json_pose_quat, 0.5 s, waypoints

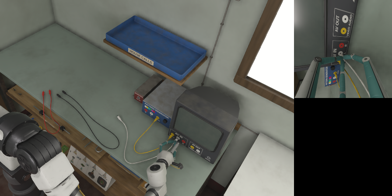R 616 -425 42, 91 16 -39, -42 38 -82, 2, tips 0 -7 198, 8 3 199, -8 2 198. Base. Camera -183 -690 1283, 58 34 -74, 57 -81 8
{"arm": {"position": [0.616, -0.425, 0.042], "rotation": [0.493, -0.501, 0.667, -0.247], "gripper": 0.002, "thumb": [0.000, -0.007, 0.198], "index": [0.008, 0.003, 0.199], "middle": [-0.008, 0.002, 0.198]}, "base": [0.000, 0.000, 0.000]}

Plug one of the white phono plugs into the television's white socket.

{"arm": {"position": [0.621, -0.426, 0.043], "gripper": 0.001, "thumb": [0.000, -0.005, 0.197], "index": [0.002, 0.001, 0.196], "middle": [-0.001, 0.001, 0.197]}}
